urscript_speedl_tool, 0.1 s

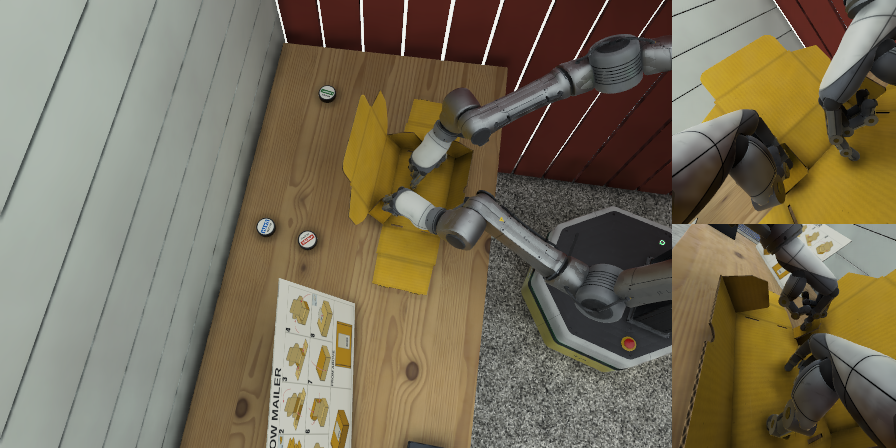R 149 1371 616, 0 100 0, -75 0 -66, 47, tips 12 8 133, 16 96 134, 7 47 80, -11 43 71. L 59 1332 517, -37 89 24, 74 45 -50, 0, tips 22 -48 87, 19 -52 134, 7 -47 80, -11 -44 71. Base. Camera 1388, -7 94 33, 100 7 0

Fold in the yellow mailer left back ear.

speedl(in_tool([0.000, 0.000, 0.000, 0.00, 0.00, 0.00]), a=5) # right
rq_move(176) # right
set_thumb([0.000, 0.000, 0.000]) # right
set_index([0.001, -0.012, 0.000]) # right
set_middle([0.000, 0.000, 0.000]) # right
set_ring([0.000, 0.000, 0.000]) # right
speedl(in_tool([0.014, -0.036, 0.049, 0.00, 0.00, 0.00]), a=5) # left
rq_move(255) # left
set_thumb([0.000, 0.000, 0.000]) # left
set_index([0.000, 0.000, 0.000]) # left
set_middle([0.000, 0.000, 0.000]) # left
set_ring([0.000, 0.000, 0.000]) # left
set_base([0.000, 0.000, 0.00])
